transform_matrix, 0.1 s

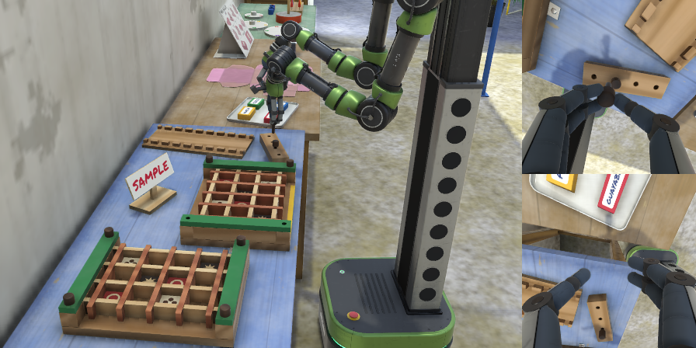R 438 -391 149, -1 0 -100, -99 -15 0, 48, tips 0 -33 145, 12 32 147, -12 32 147. L 454 -68 156, 0 0 -100, 26 -97 0, 12, tips 0 13 143, 12 -16 146, -12 -15 146. Base. Camera 566 1769 914, -3 -88 -47, -100 3 1
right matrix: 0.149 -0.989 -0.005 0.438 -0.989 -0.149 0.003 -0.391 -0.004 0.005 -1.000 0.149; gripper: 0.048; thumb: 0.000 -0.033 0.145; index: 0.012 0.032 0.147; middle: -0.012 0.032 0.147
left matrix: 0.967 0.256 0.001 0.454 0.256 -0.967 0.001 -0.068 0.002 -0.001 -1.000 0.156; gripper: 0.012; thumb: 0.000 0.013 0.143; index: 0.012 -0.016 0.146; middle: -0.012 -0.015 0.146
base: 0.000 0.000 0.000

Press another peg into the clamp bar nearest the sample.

right matrix: 0.148 -0.989 -0.004 0.438 -0.989 -0.149 0.001 -0.391 -0.002 0.004 -1.000 0.150; thumb: 0.000 -0.032 0.146; index: 0.012 0.033 0.147; middle: -0.012 0.031 0.147
left matrix: 0.938 0.347 -0.003 0.453 0.347 -0.938 0.019 0.009 0.004 -0.019 -1.000 0.163; gripper: 0.000; thumb: 0.000 -0.014 0.128; index: 0.012 0.008 0.134; middle: -0.012 0.010 0.134
